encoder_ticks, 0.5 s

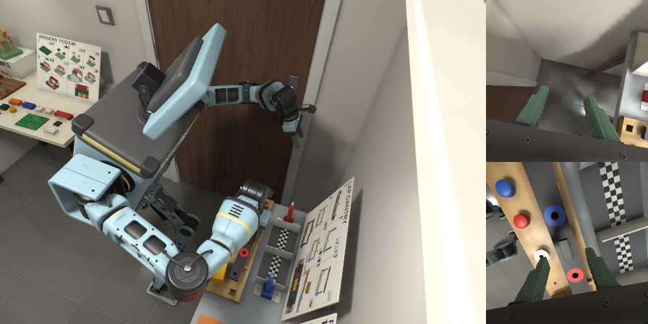R joints 110 22 -89 104 -98 90 -1, 459 -53 97, 2 -2 -100, 99 -11 2, 52. L joints 83 56 -37 117 -119 106 42, 526 343 213, 41 8 -91, 1 -100 -8, 52. Torso joints 398. Base. Camera 581 -594 1030, -20 66 -73, 94 33 4
3304,2301,1032,3234,930,3076,2031,52,2997,2680,1631,3378,691,3252,2520,52,398,0,0,2048

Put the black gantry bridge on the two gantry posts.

3302,2282,1031,3216,939,3077,1980,52,2996,2680,1631,3377,692,3251,2520,52,398,0,0,2048
